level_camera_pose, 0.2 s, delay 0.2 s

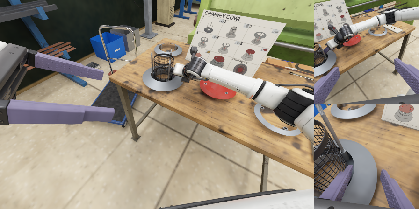R 133 447 594, -5 69 72, 97 22 -14, 66. L -115 178 188, 79 52 31, 41 -8 -91, 128. Base. Camera 476, 0 76 65, 100 0 0
R533612398495569572597522486066 L471545297579552531541492409128 B500500500

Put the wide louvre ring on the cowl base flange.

R533610397494569572596523486071
